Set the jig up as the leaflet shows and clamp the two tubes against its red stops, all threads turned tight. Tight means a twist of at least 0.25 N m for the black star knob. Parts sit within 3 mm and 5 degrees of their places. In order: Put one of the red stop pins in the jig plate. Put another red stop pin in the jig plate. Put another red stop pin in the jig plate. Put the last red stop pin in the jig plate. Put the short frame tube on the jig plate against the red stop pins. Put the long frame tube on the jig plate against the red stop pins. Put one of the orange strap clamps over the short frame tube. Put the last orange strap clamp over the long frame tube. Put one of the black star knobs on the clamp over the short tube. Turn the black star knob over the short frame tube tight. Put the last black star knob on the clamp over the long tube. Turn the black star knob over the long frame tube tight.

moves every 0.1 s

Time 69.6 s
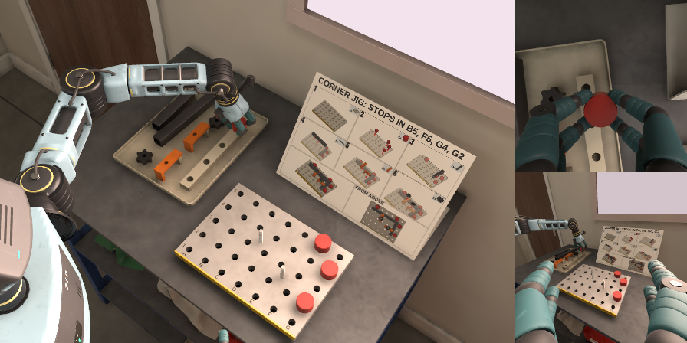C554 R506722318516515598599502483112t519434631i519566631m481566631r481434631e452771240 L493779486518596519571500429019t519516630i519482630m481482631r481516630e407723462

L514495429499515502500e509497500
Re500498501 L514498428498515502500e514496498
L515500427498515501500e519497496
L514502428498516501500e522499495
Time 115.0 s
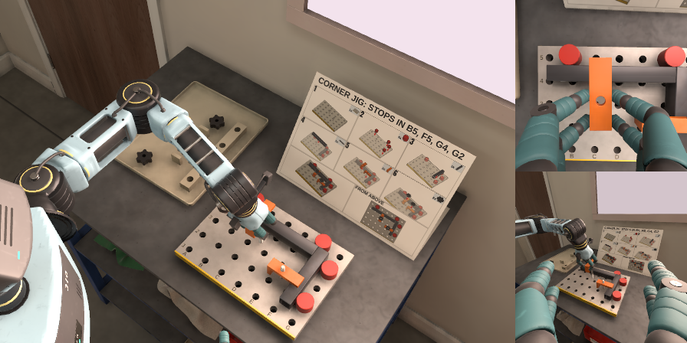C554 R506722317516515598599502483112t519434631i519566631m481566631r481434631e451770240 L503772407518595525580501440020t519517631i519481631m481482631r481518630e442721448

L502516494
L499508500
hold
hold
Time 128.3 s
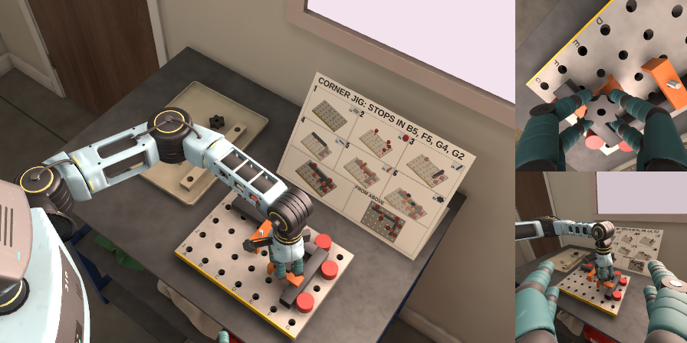C554 R506722317516515598599502483112t519434631i519566631m481566631r481434631e451770240 L519777383499600500478500598019t520517629i519482630m481483630r481518630e459722430

Li504529484m504526487r504470483
Li504529484m504526487r504470483
Li504529484m504526487r504470483
Li504529484m504526487r504470483
Li504529484m504526487r504470483
L499501500500506500500t497481492i504535479m504532482r504465478
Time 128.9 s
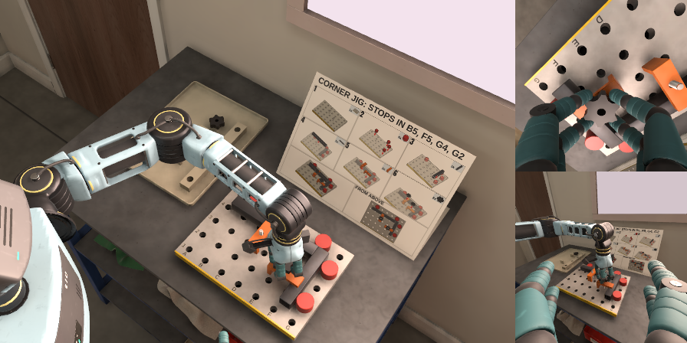C554 R506722317516515598599502483112t519434631i519566631m481566631r481434631e451770240 L519777383500600500478500597019t520517629i519482630m481483630r481518630e459723431

L499501500500517500500t497480491i504536478m504533481r504463477
L499501500500533500500i504536477m504533481r504463476
L499501501500549500500i504536477m504533481r504463476
L499501501500559500500i504536477m504533481r504463476
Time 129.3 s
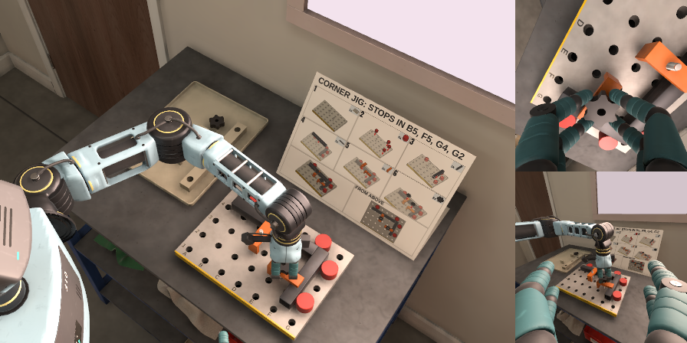C554 R506722317516515598599502483112t519434631i519566631m481566631r481434631e451770240 L519777383500600500512500599019t520517629i519482630m481483630r481518630e459723431

L499501501500564500500i504536477m504533480r504463476
L499501501500565500500i504536477m504533480r504463476
L499501501500565500500i504536477m504533480r504463476
L499501501500565500500i504536477m504533481r504463476
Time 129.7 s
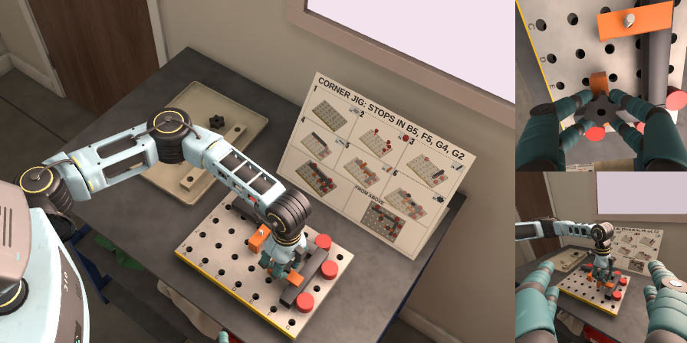C554 R506722317516515598599502483112t519434631i519566631m481566631r481434631e451770240 L519778383500600500579500561019t520517629i519482630m481483630r481518630e459723431

L499501501500566500500i504536477m504533481r504463476
L499501501500566500500i504536477m504533481r504463476
L499501501500566500500i504536477m504533481r504463476
L499501501500565500500i504536477m505533481r504463476
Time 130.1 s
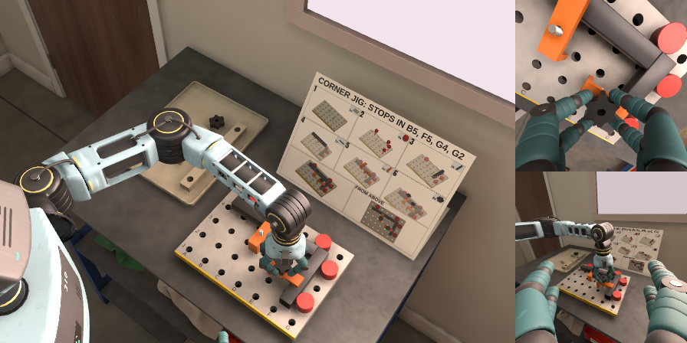C554 R506722317516515598599502483112t519434631i519566631m481566631r481434631e451770240 L519778383500600500599500485019t520517629i519482630m481483630r481518630e459723431

L499501501500565500500i504536477m505533481r504463476
L500501500500566500500i504536477m505533481r504463476e501497499
L500501500500566500500i505536477m505533481r504463476
L500501500500566500500i505536477m505533481r504463476
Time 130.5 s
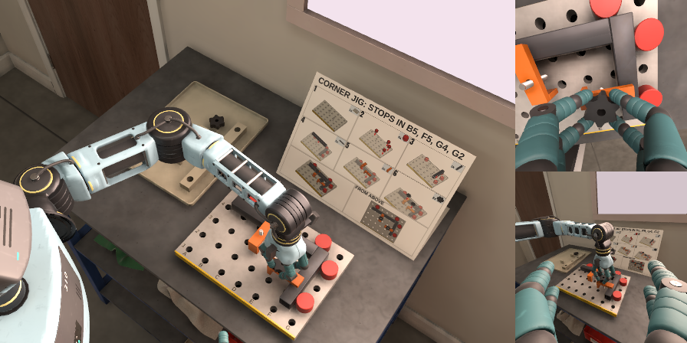C554 R506722317516515598599502483112t519434631i519566631m481566631r481434631e452771240 L519778383500600500558500418019t520517629i519482630m481483630r481518630e459723431

L500501500499565500500i505537477m505533480r505463476
L500501500499565500500i505537477m505533480r505463476
L499501500499565500500t497480491i505537477m505533481r505463476
L499501500500566500500i505536477m505533481r505463476
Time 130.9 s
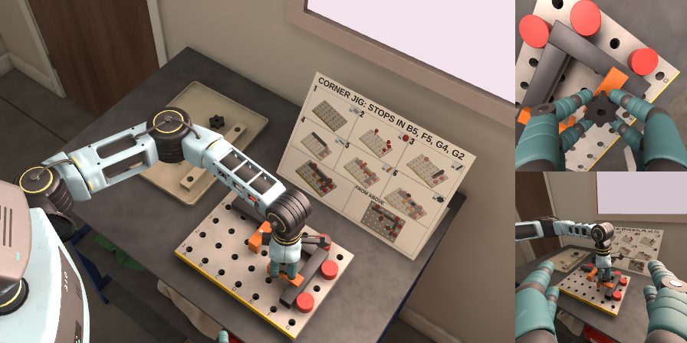C554 R506722317516515598599502483112t519434631i519566631m481566631r481434631e452771240 L519778383500600500481500402019t520517629i519482630m481483630r481518630e459723431

L499501500500566500500i505536477m505533481r505463476
L499501500500566500500i505536477m505533481r505463476
L499501500499566500500i505536477m505533481r505463476
L499501500499566500500i505536477m505533481r505463476
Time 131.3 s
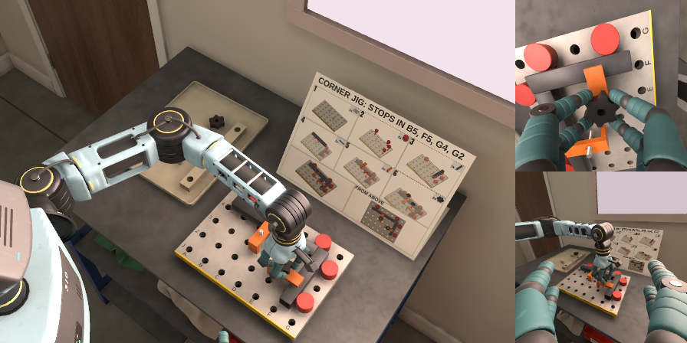C554 R506722317516515598599502483112t519434631i519566631m481566631r481434631e452771240 L519778384500600500416500446019t520517629i519482630m481483630r481518630e459723431

L499501500500565500500i505536477m505533481r505463476
L499501500500565500500i505536477m505533481r505463476
L499501500500565500500i505536477m505533481r505463476
L499501500500554500500i505536477m506533481r505463476
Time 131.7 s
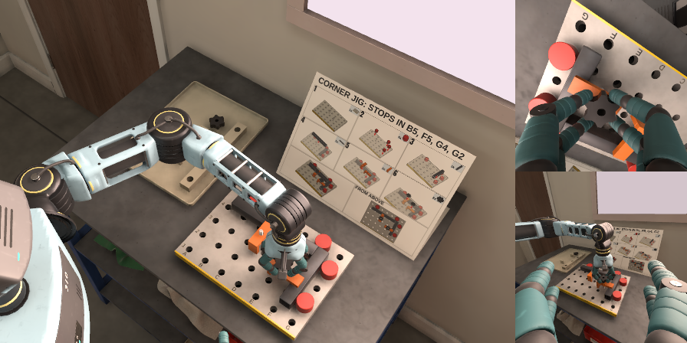C554 R506722317516515598599502483112t519434631i519566631m481566631r481434631e452771240 L519778383500600500403500523019t520517629i519482630m481483630r481518630e459723431

L499501500500532500500i505536477m506533481r505463476
Li505536477m506533481r505463476
L499501500500504500500i505536477m506533481r505463476
Li506536477m506533481r505463476
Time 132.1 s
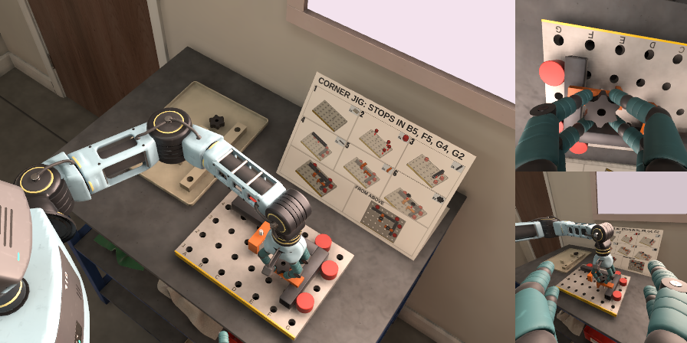C554 R506722317516515598599502483112t519434631i519566631m481566631r481434631e452771240 L519778383500600500413500549019t520517629i519482630m481483630r481518630e459723431

Li506536476m506533480r505463475
Li506536476m506533480r505463475
Lt499489496i503520491m503518492r503479490
L499501500500499500500t500499500i500500501m500500501r500500501
L499501500500498500500t500502500i500498500m500498500r500502500
L499502500500496500500t499504500i500496500m500496500r500504500
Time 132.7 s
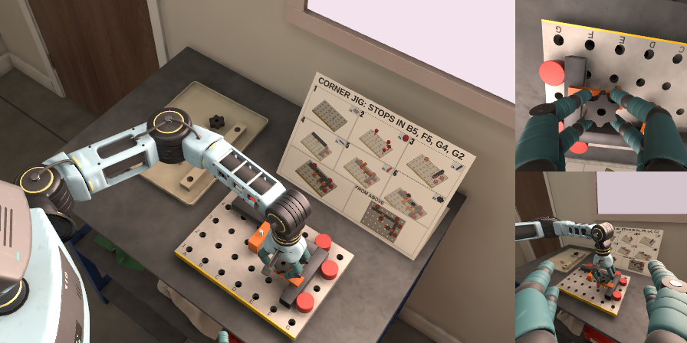C554 R506722317516515598599502483112t519434631i519566631m481566631r481434631e452771240 L519778383500600500413500549021t520518630i519481631m481482630r481519631e459723431

L499502500500490501500t499507500i500493499m500493500r500507499
L499501500500480500500t499509501i500493500m500491501r500508500e501497499
L498500500500466500500t499508501
L498499500500452500500t499503501m500496501r500502501
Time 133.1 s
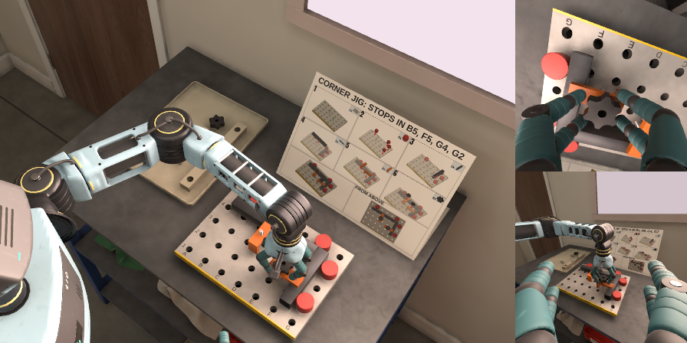C554 R506722317516515598599502483112t519434631i519566631m481566631r481434631e452770240 L519778383500600500404500528038t519528630i519473630m481473631r481527630e459723431

L498499501500442500500
L499499501500437500500
L499499501500435499500t500499500
L499500500500435499500m500501500
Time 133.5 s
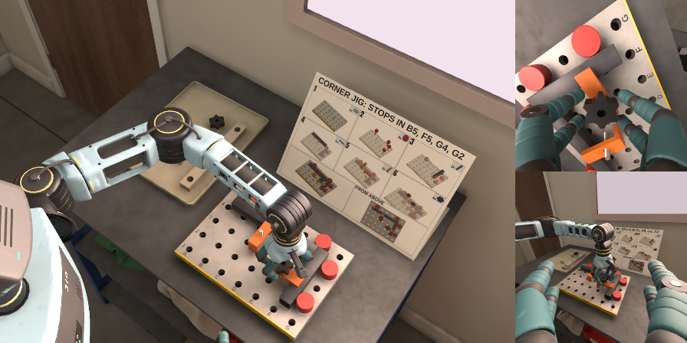C554 R506722317516515598599502483112t519434631i519566631m481566631r481434631e451770240 L519778383499600500411499455039t519528631i519472631m481472631r481528631e459723431

L499500500500435500500
L499499500500436500500
L499499500500436500500
L499499500500435500500
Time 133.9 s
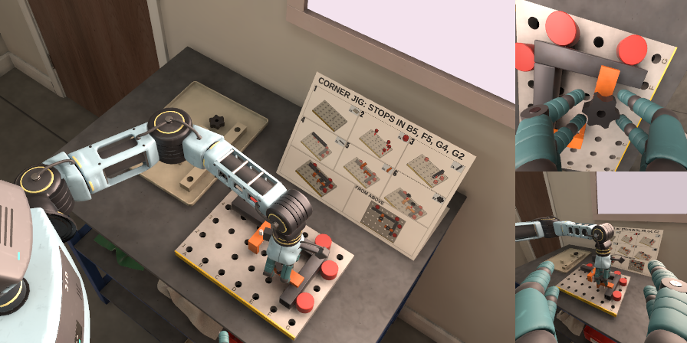C554 R506722317516515598599502483112t519434631i519566631m481566631r481434631e451770240 L519778383499600500471500404039t519528631i519472631m481473631r481527631e459723431

L499500500500435500500
L498500501501435500500
L498500501501436500500e501497499
L499500500501436500500
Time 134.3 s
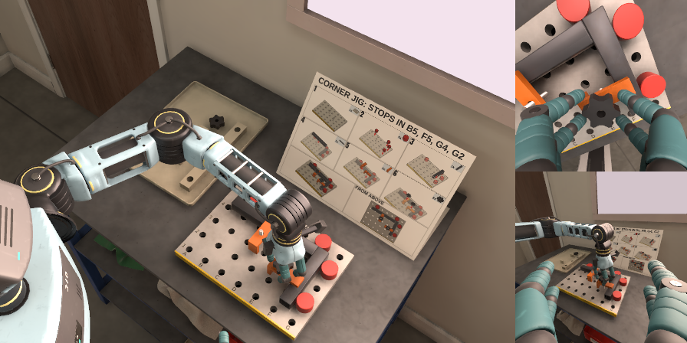C554 R506722317516515598599502483112t519434631i519566631m481566631r481434631e451770240 L519778383499600500549500413039t519528631i519472631m481473631r481527631e459723431

L499499500500435500500
L499499500500435500500
L499499500500435500500
L499500500501436500500
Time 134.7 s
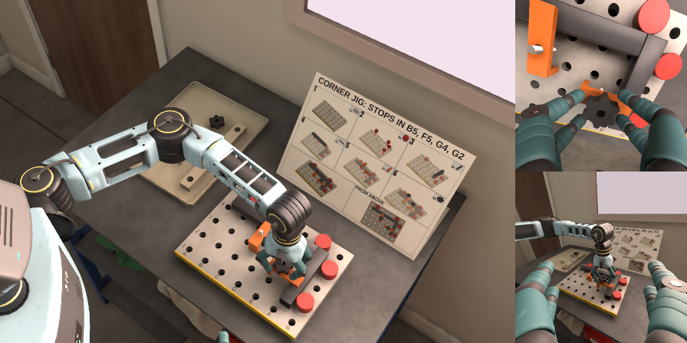C554 R506722317516515598599502483112t519434631i519566631m481566631r481434631e451770240 L519778383500600500597500475039t519528631i519472631m481473631r481527631e459723431

L499500500501436500500
L499499500500435500500
L498499500500435500500
L498499501500435500500
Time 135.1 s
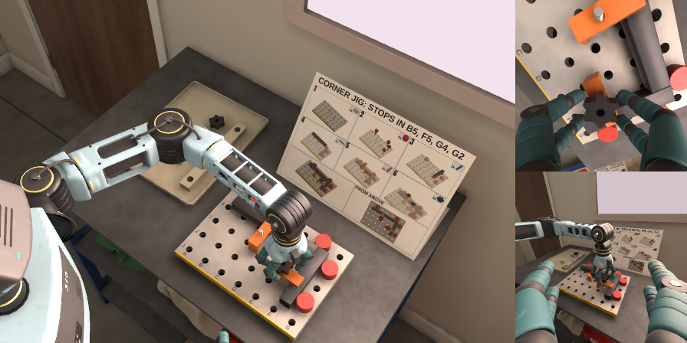C554 R506722317516515598599502483112t519434631i519566631m481566631r481434631e451770240 L519778383500600500585500552039t519528631i519472631m481473631r481527631e459723431

L499500501500436500500
L499500500500435500500
L499500500500435500500e501497499
L499499500500435500500
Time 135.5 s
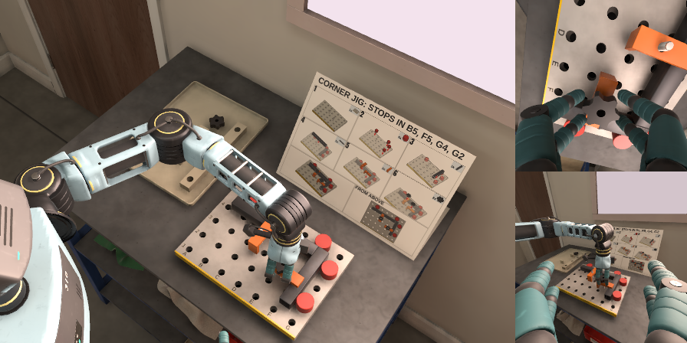C554 R506722317516515598599502483112t519434631i519566631m481566631r481434631e451770240 L519778383500600500531500595039t519528631i519472631m481473631r481527631e459723431

L499499500500448500500
L499499501500469500500
hold
hold
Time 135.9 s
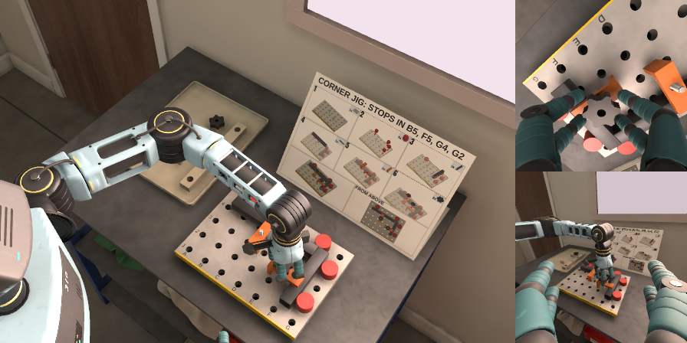C554 R506722317516515598599502483112t519434631i519566631m481566631r481434631e451770240 L519778383500600500474500597039t519528631i519472631m481473631r481527631e459723431

hold
hold
Lt500495501i500504501m500505500r500495500
L498499500500501500500
Lt500495500i500504500m500505500r500495500
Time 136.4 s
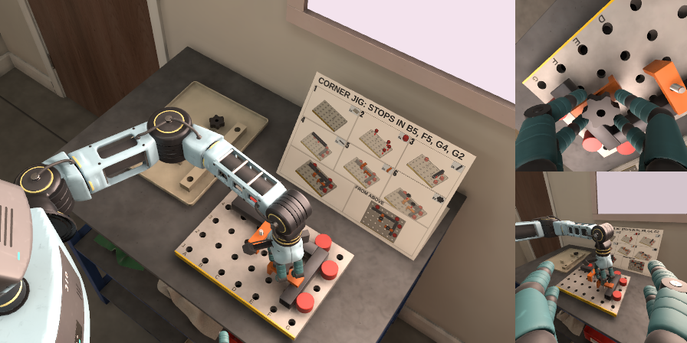C554 R506722317516515598599502483112t519434631i519566631m481566631r481434631e451770240 L519778383500600500474500597033t519524632i519475631m481476631r481524631e459723431

L499500500500502500500t500494500i500505500m500505500r500495500
L499500500500503500500t500494500i500505500m500505500r500495500
L499500500500507500500t500499500i500505500m500501500r500499500
L499500500500518500500t500490496i500515495m500515495r500485495
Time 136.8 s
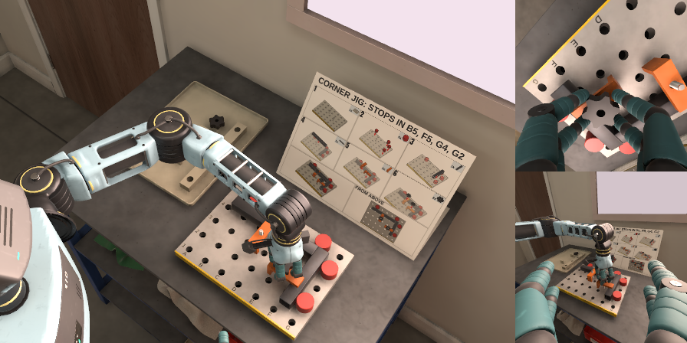C554 R506722317516515598599502483112t519434631i519566631m481566631r481434631e451770240 L519778383500600500481500598026t519520632i519478632m481479632r481522632e459723431

L499500500500531500500t500480491i500529487m500530486r500470486
L499500500500546500500t500473486i500538477m500539477r500460476
L499499500500556500500i500537478r500463477
L499499500500562500500r500464478
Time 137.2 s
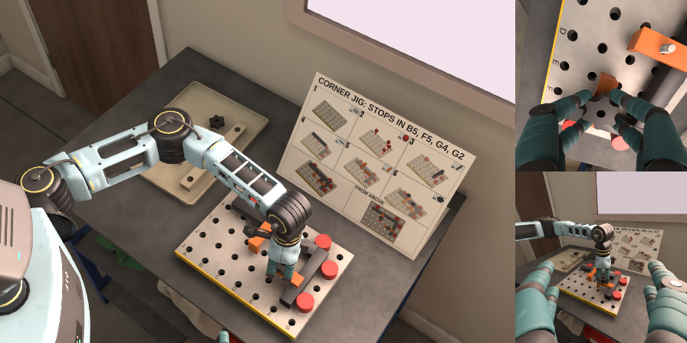C554 R506722317516515598599502483112t519434631i519566631m481566631r481434631e451770240 L519779383499600500528500596020t520517630i519481630m481482630r481518630e459723431

L499498500500563500500t498476488m500536478
L499498500500564500500
L499498500499564500500
L499499500499564500500
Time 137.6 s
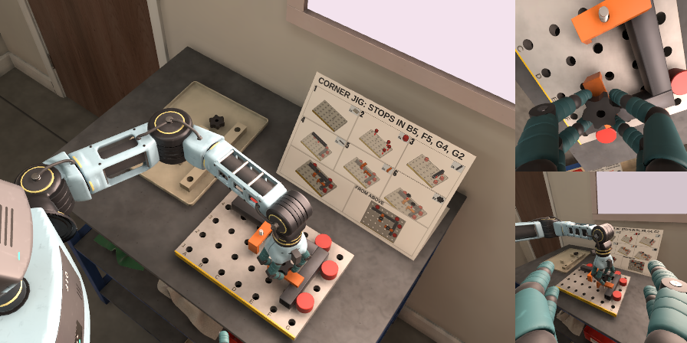C554 R506722317516515598599502483112t519434631i519566631m481566631r481434631e451770240 L519779383499600500592501539020t520517630i519481630m481482630r481518630e459723430

L499499500500564499500
L499498500500564499500
L499498501500564499500
L499499501500564500500
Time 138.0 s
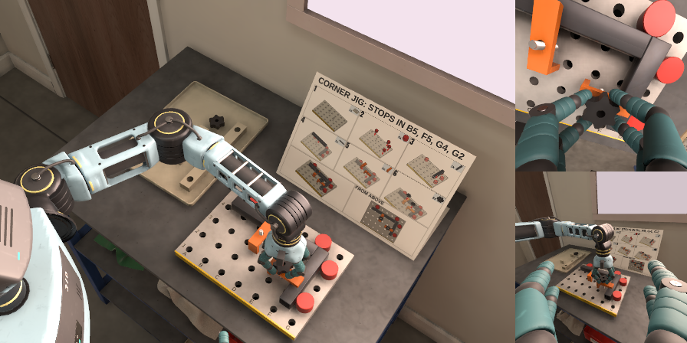C554 R506722317516515598599502483112t519434631i519566631m481566631r481434631e451770240 L519779383500600500592500461020t520517630i519481630m481482630r481518630e459723431

L499499501500564500500
L499499501500564500500
L499498501499564500500
L499498501499564500500
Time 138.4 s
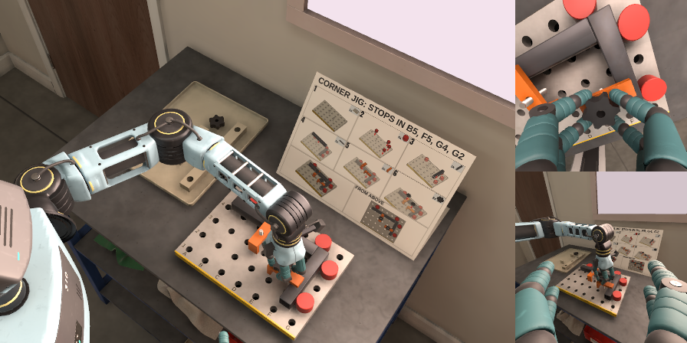C554 R506722317516515598599502483112t519434631i519566631m481566631r481434631e451770240 L519779383499600500537501407020t520517630i519481630m481482630r481518630e459724430

L499499501499564500500
L499499500499564499500e501495500
L499499500499564499500
L499498500499564500500
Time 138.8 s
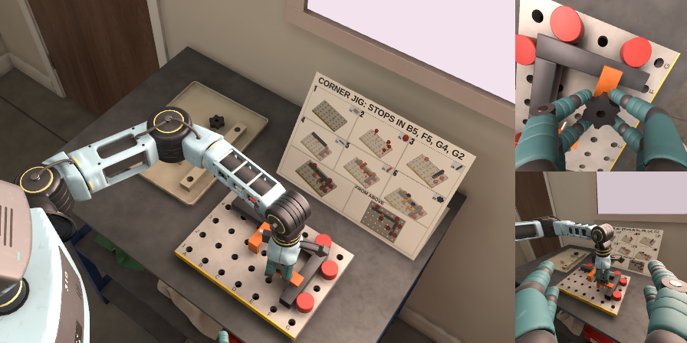C554 R506722317516515598599502483112t519434631i519566631m481566631r481434631e451771240 L519779383500600500469500405020t520517630i519481630m481482630r481518630e458723431

L500498500500564500500
L500498500500564500500
L499499500500564500500
L499499500499565500500
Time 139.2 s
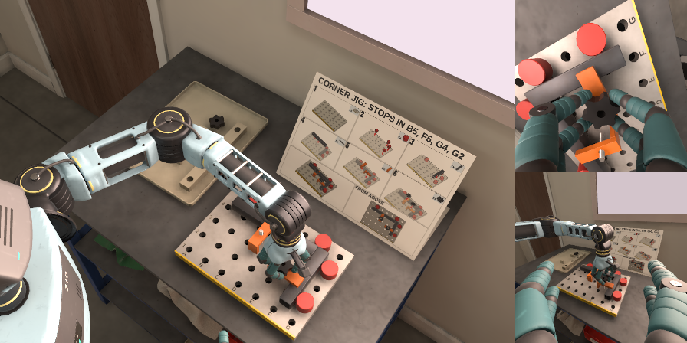C554 R506722317516515598599502483112t519434631i519566631m481566631r481434631e452771240 L519779383500600500406500465020t520517630i519481630m481482630r481518630e459723431

L499499500499565500500
L499498500500564500500t498477489i501536479m501536478r501464479
L499498500500560500500i501536479m501536478r501464479
L499498500500542500500i501536479m501536478r501464479
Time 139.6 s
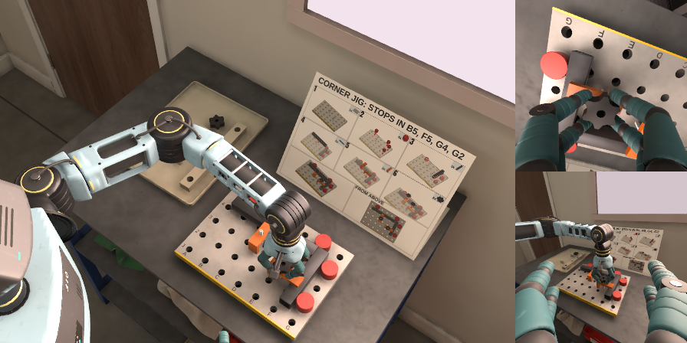C554 R506722317516515598599502483112t519434631i519566631m481566631r481434631e452771240 L519779383500600500408500540020t520517630i519481630m481482630r481518630e458723431

Li501536479m501536478r501464479
Li501536479m501536478r501464479
Li501536478m501536478r501464479
Li501536478m501536478r501464479
Li501536478m501536478r501464479
Li502536478m501536478r502464479
L499498499500501500500i502536478m502536478r502464479
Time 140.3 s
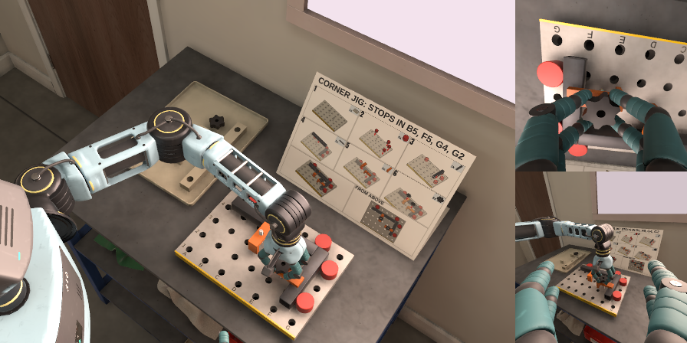C554 R506722317516515598599502483112t519434631i519566631m481566631r481434631e451771240 L519779383500600500413500549020t520517630i519481630m481482630r481518630e458723431

L499497499i502536478m502536478r502464479
Li502536478m502536477r502464478
Li502536478m502536477r502464478
Li502536478m502536478r502464479
Li502536478m502536478r502464479
Li502536478m502536478r502464479
L499497499500499500500t499488495i501520491m501520491r501480491
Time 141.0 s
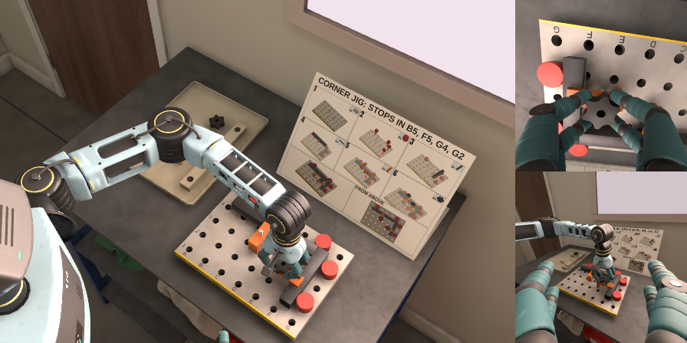C554 R506722317516515598599502483112t519434631i519566631m481566631r481434631e451771240 L519779383500600500413500550020t520517630i519481630m481482630r481518630e458723431

Lt500499500i500499500m500500499r500500499
L498497499500498500500t500502500i500498500m500498500r500502500
L498497500500497500500t500503500i500496500m500496500r500503500
L498498500500490500500t499506500i500494500m500493500r500506500
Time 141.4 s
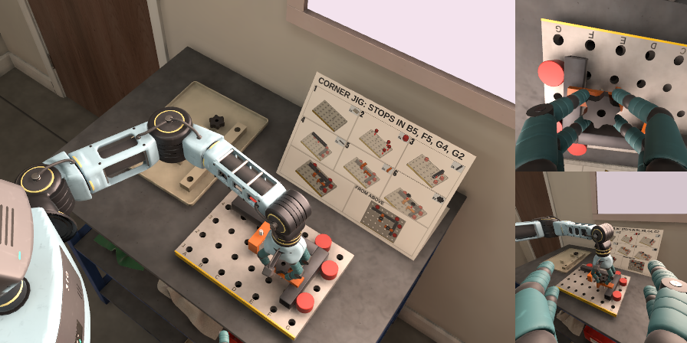C554 R506722317516515598599502483112t519434631i519566631m481566631r481434631e451771240 L519778383500600500412500547028t520521630i519477631m481478631r481522631e458723431

L499498500500480500500t499508500i500493500m500492500r500507500
L499499500500466500500i500495500m500495500r500507500
L499500500500452500500t499502500i500498500r500503500
L499500500500442500500
